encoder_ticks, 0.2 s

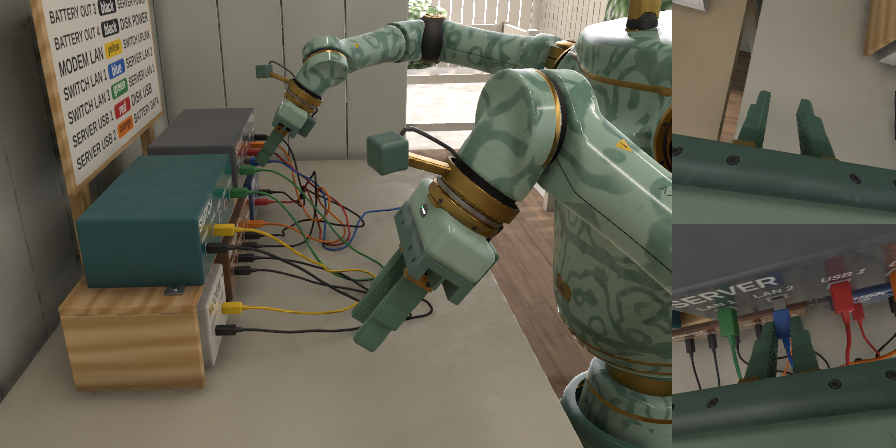R joints 113 50 -102 99 -131 74 -146, 642 -269 990, 58 1 -82, 1 -100 -1, 15. L joints 34 73 3 127 107 -112 71, 481 402 1042, 58 0 -81, 1 -100 0, 29. Torso joints 258. Base. Camera 506 859 1324, 0 -92 -39, -100 1 -2
3338,2622,885,3175,553,2892,390,15,2436,2878,2078,3488,3262,778,2853,29,258,0,0,2048

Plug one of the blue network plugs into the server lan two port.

3332,2610,887,3150,561,2883,380,0,2442,2877,2071,3487,3261,777,2853,29,258,0,0,2048
